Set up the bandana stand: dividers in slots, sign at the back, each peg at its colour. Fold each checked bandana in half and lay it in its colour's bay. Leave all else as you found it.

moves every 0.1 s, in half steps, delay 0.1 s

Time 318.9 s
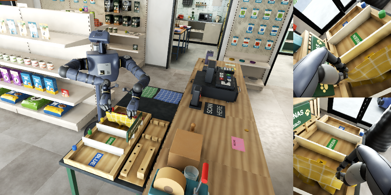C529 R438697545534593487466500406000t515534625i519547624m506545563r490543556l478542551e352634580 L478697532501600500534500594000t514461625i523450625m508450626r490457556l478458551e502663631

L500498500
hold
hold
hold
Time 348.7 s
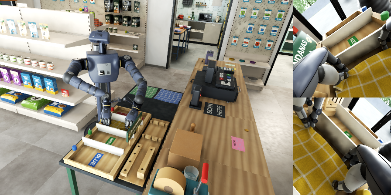C529 R438723539511599493500493400036t515512624i515582626m506544574r490540566l479539559e359645579 L473714524485598490533514593000t516461625i522450626m507452626r490457556l478458551e496673630

R500500500t500504500i500495500
Rt500503500i500495500
Rt500504500i500495500
Rt500504500i500496500
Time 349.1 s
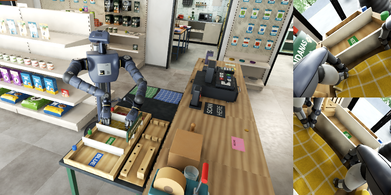C529 R438722538511599493500493400027t515517624i515575625m506544574r490540566l479539559e358645579 L473714524485598490533514593000t516461625i522450626m507452626r490457556l478458551e496673630

Rt500504500i500496500
Rt500504500i500495500
Rt500504500
Rt500504500i500495500
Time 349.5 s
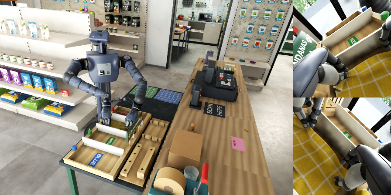C529 R438722538511599493500493400020t515522624i515571625m506544574r490540566l479539559e358645579 L473714524485598490533514593000t516461625i522450626m507452626r490457556l478458551e496673630

Rt500504500i500495500
Rt500504500i500495500
Rt500504500i501495500
Rt500504500i501495500
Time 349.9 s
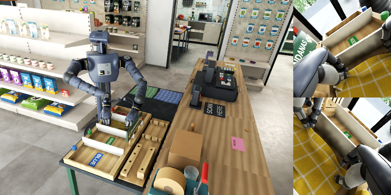C529 R438722538511599493500493400013t515526624i515565625m506544574r490540566l479539559e359645579 L473714524485598490533514593000t516461625i522450626m507452626r490457556l478458551e496673630

Rt500504500i501495500
Rt500504500i500495500
Rt499504500i500495500
Rt499504500i500495500
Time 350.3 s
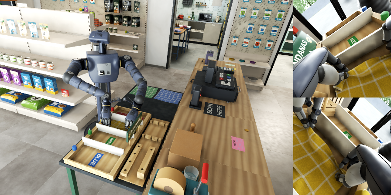C529 R438722538511599493500493400005t515531624i516559626m506544574r490540566l479539559e359645579 L473714524485598490533514593000t516461625i522450626m507452626r490457556l478458551e496673630

Rt500505500i501495500
Rt500505500i501494500
Rt500505500i501494499
Rt500505500i501495499
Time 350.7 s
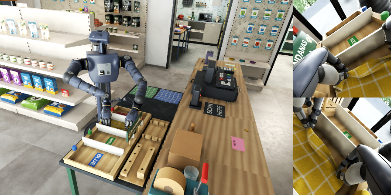C529 R438722538511599493500493400000t515536624i517553626m506544574r490540566l479539559e359645579 L473714524485598490533514593000t516461625i522450626m507452626r490457556l478458551e496673630

Rt500505500i500495499
Rt500507500
Rt500508499
Rt500508499
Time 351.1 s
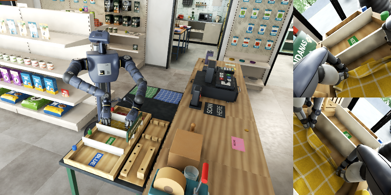C529 R438722538511599493500493400000t515539625i517550625m506544574r490540566l479539559e359645579 L473714524485598490533514593000t516461625i522450626m507452626r490457556l478458551e496673630

Rt501510496i501493497m500500499
Rt503517493i503484494m500500497r500500497l500500498
Rt504526489i505476489
Rt504525490i505477489m500500497
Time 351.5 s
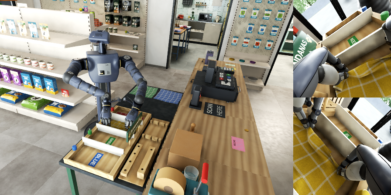C529 R438722538511599493500493400000t514542625i517551625m506544573r490540565l479539559e359645579 L473714524485598490533514593000t516461625i522450626m507452626r490457556l478458551e496673630

Rt503515494i502487494m500499500r499500500
Rt503496499i499509501m500500502r500500502l500500501
R500498500t503482500i499519500m500500503r500500502l500500502
Rt502481500i498519500m500500503r500500502
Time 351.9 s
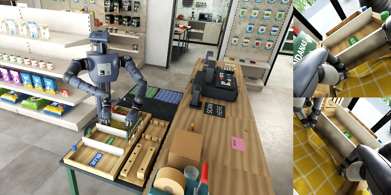C529 R438722538511599493500493400000t513542625i517552625m506543572r490540564l479539558e359645579 L473714524485598490533514593000t516461625i522450626m507452626r490457556l478458551e496673630

hold
Rt500494500r500500501
Ri500501500
hold
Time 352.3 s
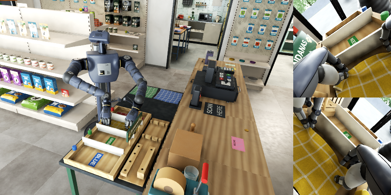C529 R438722538511599493500493400018t515523625i515570625m506543575r490540566l479539559e358645579 L473714524485598490533514593000t516461625i522450626m507452626r490457556l478458551e496673630

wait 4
R500498500
R500496500
hold
hold
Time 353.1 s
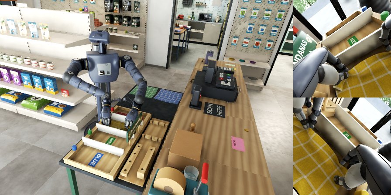C529 R438722538511599493500493400019t515523625i515570625m506543575r490540566l479539559e358645579 L473714524485598490533514593000t516461625i522450626m507452626r490457556l478458551e496673630

R500498500
hold
R498498500496500499500
R499498498494500501500
R499500498494500501500
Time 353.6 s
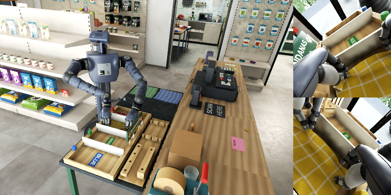C529 R438721538511599491500491400019t515523625i515570625m506543575r490540566l479539559e358645579 L473714524485598490533514593000t516461625i522450626m507452626r490457556l478458551e496673630

R499500498494500501500
R499500498492500500500
R499500498
R499502498496498499500
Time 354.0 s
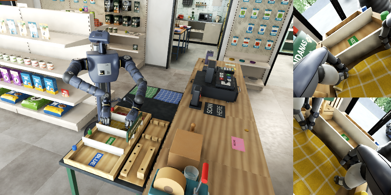C529 R437721537511598486500486401019t515523625i515570625m506543575r490540566l479539559e358645579 L473714524485598490533514593000t516461625i522450626m507452626r490457556l478458551e496673630

R499504498496500499500
R500506500
R502504500
R500504500
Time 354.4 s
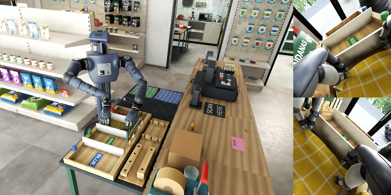C529 R437722537511598484500484401019t515523625i515570625m506543575r490540566l479539559e358646579 L473714524485598490533514593000t516461625i522450626m507452626r490457556l478458551e496673630

hold
hold
hold
R500500500502500500500t500507500i500495500
R500500498
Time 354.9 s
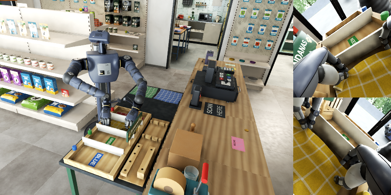C529 R437723537511598484500484401019t515523625i515570625m506543575r490540566l479539559e358646579 L473714524485598490533514593000t516461625i522450626m507452626r490457556l478458551e496673630

R500500498504500501500i500495500
R499502498506500499500t500504499i500497499
R499502496508500500500t501510497i501491498m500500498r500500498l500500499
R499502496508500500500t500504499i500497499m500500499r500501500l501500500
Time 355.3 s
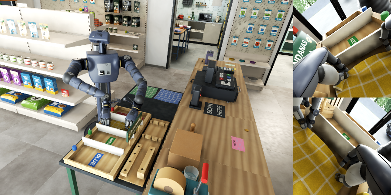C529 R437723536511599488500488401008t515531624i515564625m506543575r490540566l479539559e358646579 L473714524485598490533514593000t516461625i522450626m507452626r490457556l478458551e496673630

R499502496t501508498i501492498m500500498r500500499l500500499
Rt499495501i499503501m500500501r500500501l500500501
R499502498
hold
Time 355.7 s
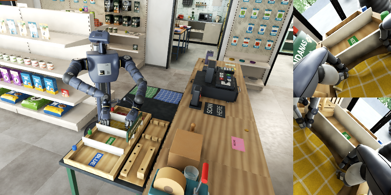C529 R437723536511599491500491400001t515535623i516560624m507543573r490540565l479539559e358647579 L473714524485598490533514593000t516461625i522450626m507452626r490457556l478458551e496673630

R499502498t500497501
hold
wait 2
Rt500506500i500496500
hold
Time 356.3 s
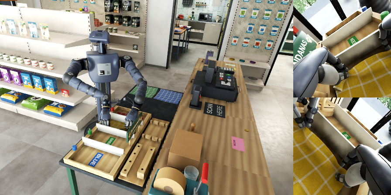C529 R437724535511599491500491400007t515531624i515563625m507543574r490540566l479539560e358647579 L473714524485598490533514593000t516461625i522450626m507452626r490457556l478458551e496673630

Rt500506500
Rt500505500i501496500
Rt500505500i501496500
Rt500505500i501496500
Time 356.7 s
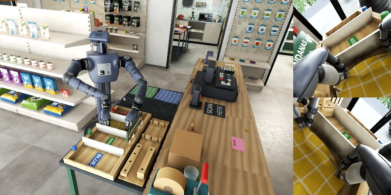C529 R437724535511599491500491400000t515537625i516559625m507543574r490540566l479539560e358647579 L473714524485598490533514593000t516461625i522450626m507452626r490457556l478458551e496673630

Rt500505500i500496500
Rt500506500i500495500
hold
Rt500506499i501493499
